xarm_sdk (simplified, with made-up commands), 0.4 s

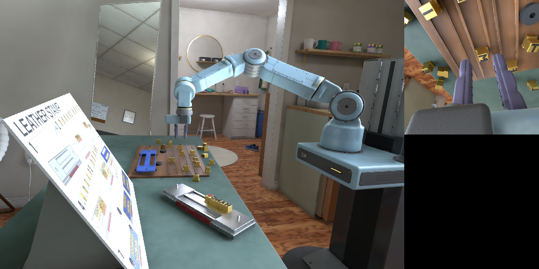R 661 -206 77, -1 0 -100, 98 -18 -1, 25. Base. Camera 843 826 312, -24 -95 -21, -97 24 4
arm.set_servo_cartesian([661.3, -206.1, 76.7, -179.7, 0.1, 79.6])
arm.set_gripper_position(294)
base.move(0.0, 0.0, 0.0)

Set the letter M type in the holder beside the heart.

arm.set_servo_cartesian([660.2, -226.7, 48.6, -179.6, 0.1, 86.2])
